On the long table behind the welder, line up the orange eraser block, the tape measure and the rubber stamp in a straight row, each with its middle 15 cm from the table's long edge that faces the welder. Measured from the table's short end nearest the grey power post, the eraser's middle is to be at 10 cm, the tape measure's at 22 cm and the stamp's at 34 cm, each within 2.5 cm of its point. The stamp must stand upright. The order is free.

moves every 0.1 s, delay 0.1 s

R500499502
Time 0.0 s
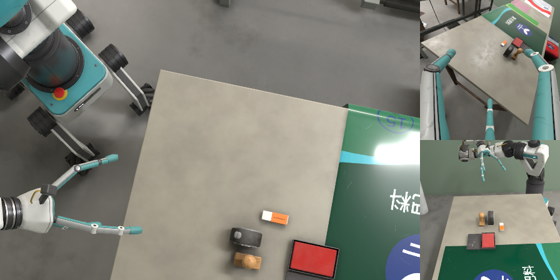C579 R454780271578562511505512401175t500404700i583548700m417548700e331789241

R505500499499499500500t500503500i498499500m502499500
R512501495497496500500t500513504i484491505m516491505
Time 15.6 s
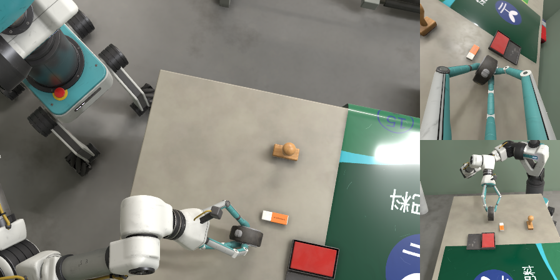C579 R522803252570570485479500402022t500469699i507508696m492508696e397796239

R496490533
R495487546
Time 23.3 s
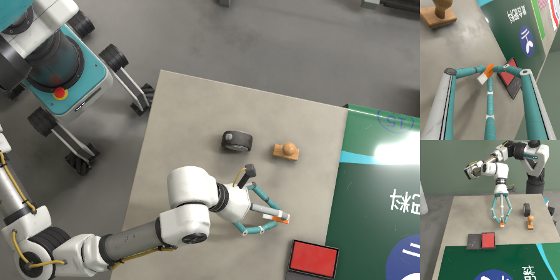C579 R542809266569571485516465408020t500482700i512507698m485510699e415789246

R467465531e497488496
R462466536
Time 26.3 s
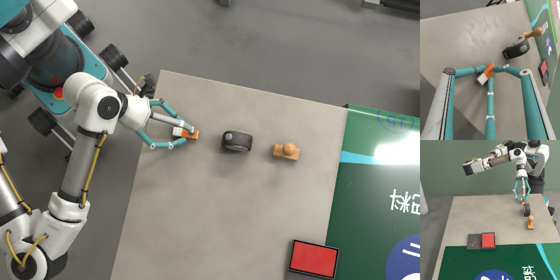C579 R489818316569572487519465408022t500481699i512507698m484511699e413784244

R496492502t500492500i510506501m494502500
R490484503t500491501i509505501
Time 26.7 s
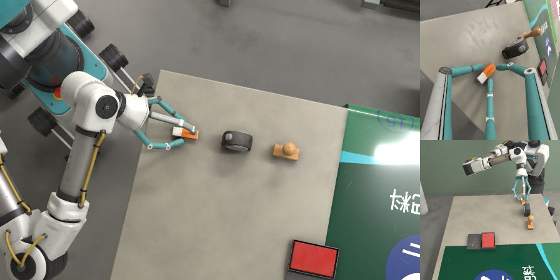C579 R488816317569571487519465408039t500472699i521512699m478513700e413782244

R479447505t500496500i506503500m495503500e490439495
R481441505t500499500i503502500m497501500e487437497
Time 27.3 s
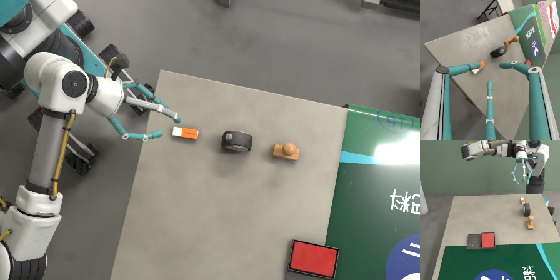C579 R478788318569571487519465408056t500466700i529517699m470517700e410753244

R493463503t500494500i506503500m494503500
R496475502e487484499
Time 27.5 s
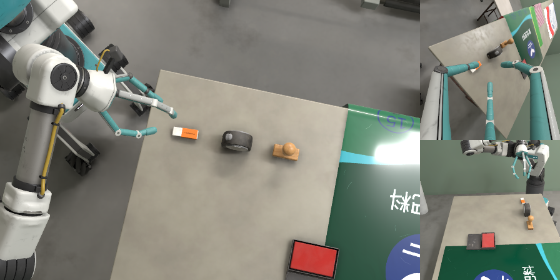C579 R476779319569571487519465408062t500462700i532519699m468518700e408746245

R498486502e488489498
Rm499501500
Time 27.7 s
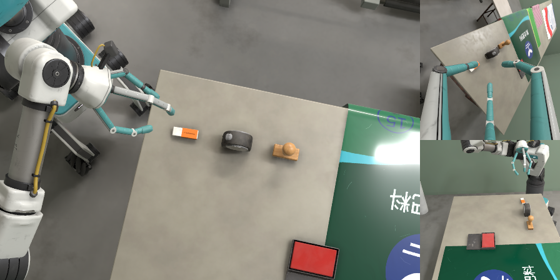C579 R475774319569572487519465408067t500460700i535520699m465520700e407742245

hold
hold
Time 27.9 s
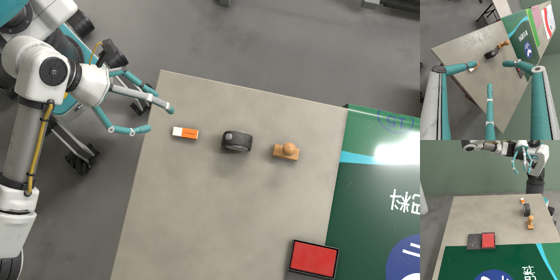C579 R475772319569571487519465408069t500459700i536520699m464520700e405740246

hold
hold
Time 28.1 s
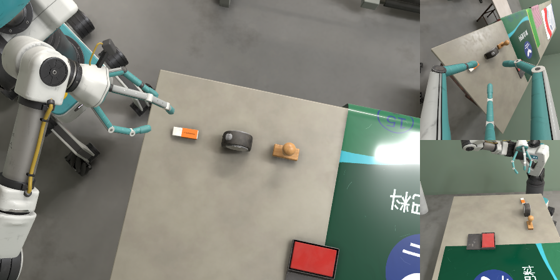C579 R475773319569572487519465408069t500459700i536520699m465520700e405740245

hold
hold
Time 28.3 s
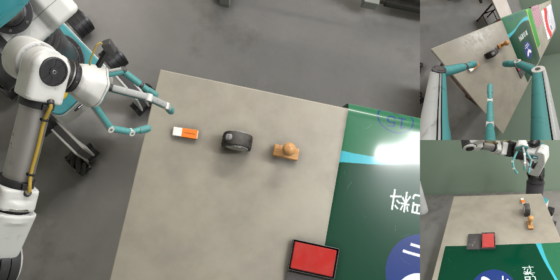C579 R475773319569571487519465408069t500459700i536520699m465520700e405740245

hold
hold
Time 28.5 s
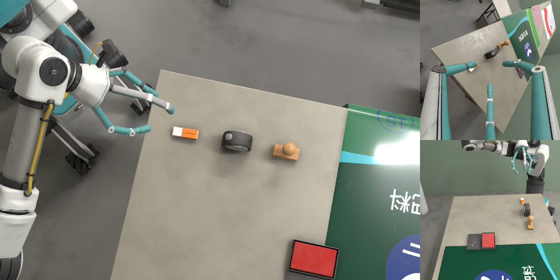C579 R475773319569571487519465408069t500459700i536520699m465520700e405740245

hold
hold
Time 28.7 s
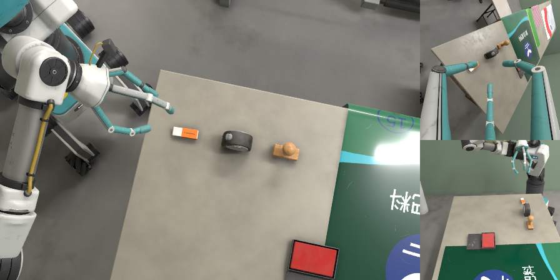C579 R475773319569571487519465408069t500459700i536520699m465520700e405740245

done
